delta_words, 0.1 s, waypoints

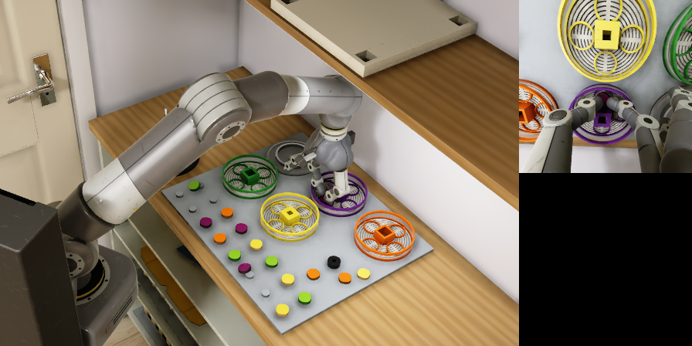R 203 1234 1320, 0 100 0, -57 0 82, 6, tips 0 -17 176, 30 110 168, 0 12 178, -30 111 167. Base. Camera 1283, 3 67 74, 100 -4 0

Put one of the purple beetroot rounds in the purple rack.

R down 4 tipaway 0 close 6t500502499i500504498m500497498r500503498 B501500500
